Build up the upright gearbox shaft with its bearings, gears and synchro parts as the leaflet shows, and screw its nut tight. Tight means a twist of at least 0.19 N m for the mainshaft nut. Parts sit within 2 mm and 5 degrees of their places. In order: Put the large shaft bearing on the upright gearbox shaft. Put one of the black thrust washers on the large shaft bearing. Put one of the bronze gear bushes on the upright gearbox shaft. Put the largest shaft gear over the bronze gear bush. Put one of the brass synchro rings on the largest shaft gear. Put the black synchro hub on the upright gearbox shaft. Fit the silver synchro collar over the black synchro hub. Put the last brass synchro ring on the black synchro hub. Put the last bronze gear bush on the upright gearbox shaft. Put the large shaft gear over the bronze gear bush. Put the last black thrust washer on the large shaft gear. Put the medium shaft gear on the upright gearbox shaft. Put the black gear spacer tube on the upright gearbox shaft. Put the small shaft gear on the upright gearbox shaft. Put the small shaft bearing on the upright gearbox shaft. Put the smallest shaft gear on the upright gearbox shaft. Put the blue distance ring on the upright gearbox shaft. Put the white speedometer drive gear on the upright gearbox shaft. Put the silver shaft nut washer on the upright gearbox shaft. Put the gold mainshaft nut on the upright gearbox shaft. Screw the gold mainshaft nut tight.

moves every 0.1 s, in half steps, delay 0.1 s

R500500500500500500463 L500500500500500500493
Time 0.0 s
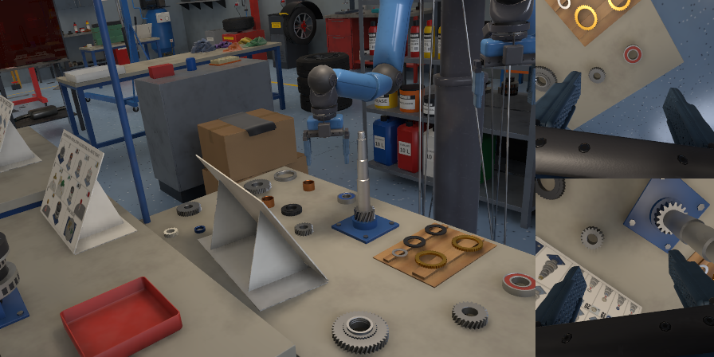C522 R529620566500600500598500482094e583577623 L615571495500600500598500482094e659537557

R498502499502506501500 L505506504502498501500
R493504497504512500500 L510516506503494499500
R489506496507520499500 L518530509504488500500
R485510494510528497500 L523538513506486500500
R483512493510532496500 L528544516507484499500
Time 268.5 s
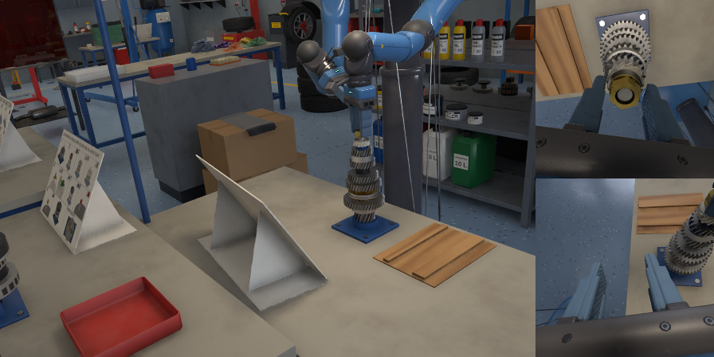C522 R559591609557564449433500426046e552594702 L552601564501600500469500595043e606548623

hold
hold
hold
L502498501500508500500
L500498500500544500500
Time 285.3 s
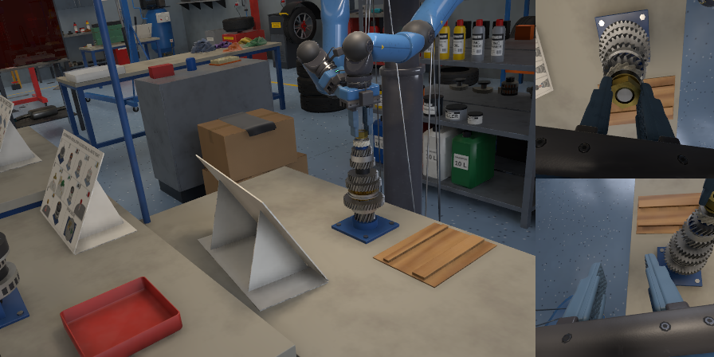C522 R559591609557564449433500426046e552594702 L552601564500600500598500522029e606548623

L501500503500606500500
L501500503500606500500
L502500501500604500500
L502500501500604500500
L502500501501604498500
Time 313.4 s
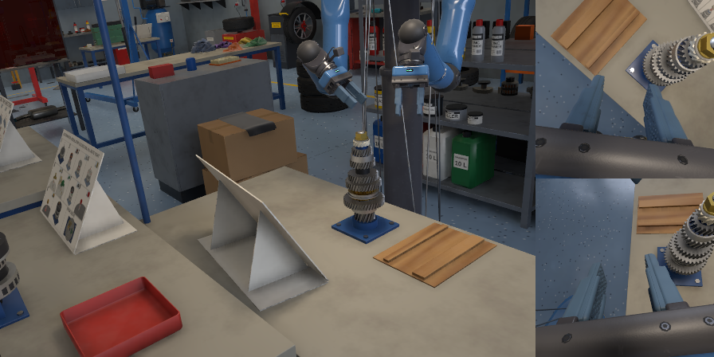C522 R559591609557564449433500426046e552594702 L587594573483587455407500536046e637588652

hold
hold
hold
hold
hold
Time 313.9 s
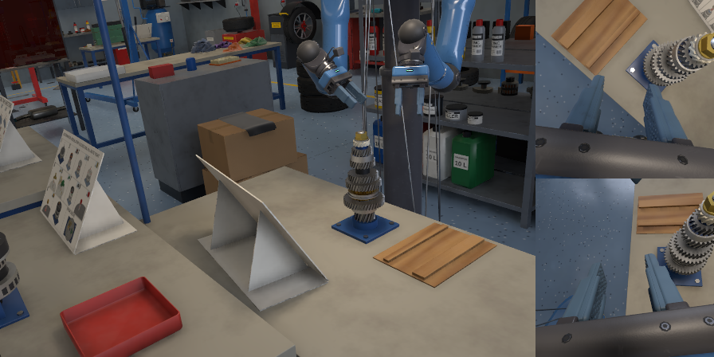C522 R559591609557564449433500426046e552594702 L587594573483588455407500536046e637588652

hold
hold
hold
hold
hold
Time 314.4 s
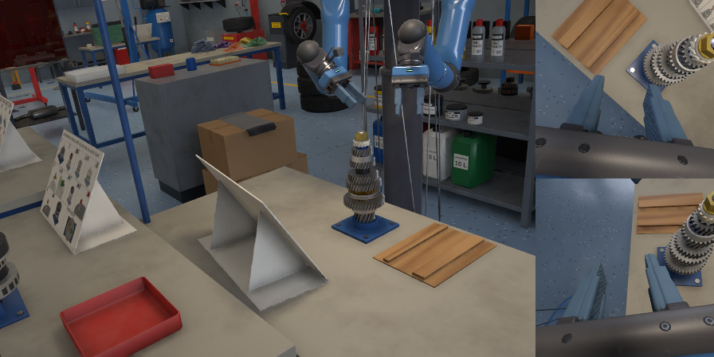C522 R559591609557564449433500426046e552594702 L587594573483588455407500536046e637588652

hold
hold
hold
hold
hold
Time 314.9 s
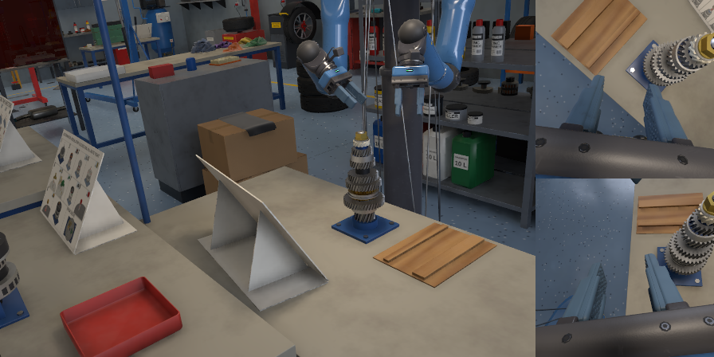C522 R559591609557564449433500426046e552594702 L587594573483588455407500536046e637588652

done
